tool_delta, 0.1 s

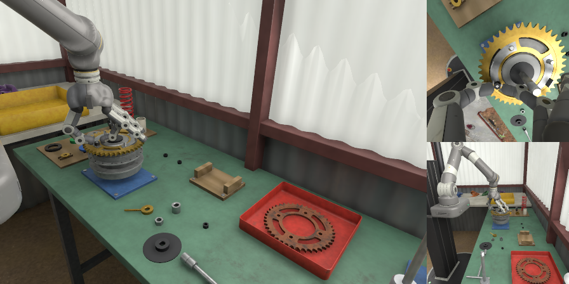R -314 362 714, 0 100 0, 94 0 33, 13, tips 0 -19 158, 30 124 157, 0 17 160, -30 125 157. Base. Camera 1243, 2 44 90, 100 -5 0

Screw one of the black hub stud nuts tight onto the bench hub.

R500500500500500501495t500504500i500499501m500496500r500500500 B500500500
